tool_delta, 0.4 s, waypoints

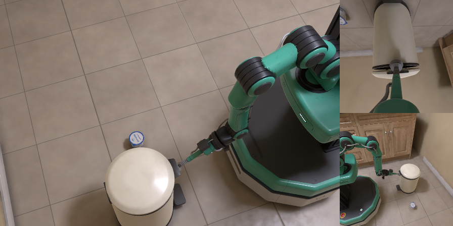R 25 1475 576, -78 50 -36, 41 -1 -91, 40. Camera 1823, 0 88 48, 100 0 0

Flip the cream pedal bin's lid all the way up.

R415498494500500499500
